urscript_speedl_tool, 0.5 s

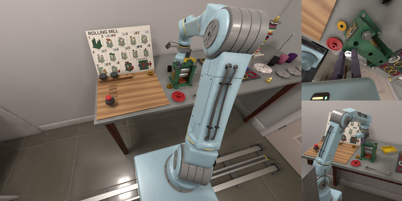R 171 395 591, 0 100 0, 40 1 91, 16. Base. Camera 556, 0 78 63, 100 0 0

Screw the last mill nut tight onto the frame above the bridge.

speedl(in_tool([-0.012, -0.008, 0.001, -0.01, 0.01, 1.96]), a=5)
rq_move(254)
set_base([0.000, 0.000, 0.000])
